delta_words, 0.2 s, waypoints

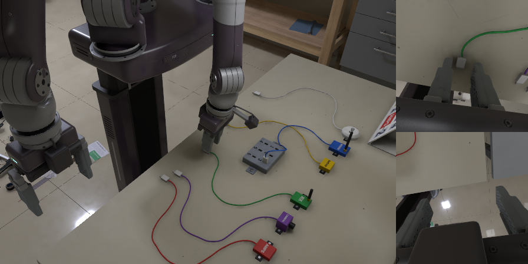R -238 490 405, 0 100 0, -63 0 -78, 94. L 36 672 713, -14 98 11, -58 1 -81, 28. Base. Camera 717, 0 66 75, 100 0 0

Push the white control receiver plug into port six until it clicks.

R right 0 tipaway 0 L down 10 tipaway 0 close 3 B500500500
